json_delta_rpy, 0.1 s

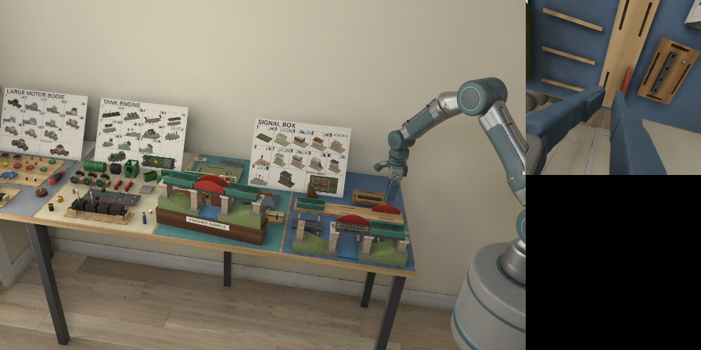R 595 154 112, -1 0 -100, 93 -37 -1, 15. Base. Camera -775 1023 1102, 83 -21 -52, -22 -98 5

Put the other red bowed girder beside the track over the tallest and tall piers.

{"arm": {"position": {"x": 5.8, "y": -3.7, "z": -10.6}}}
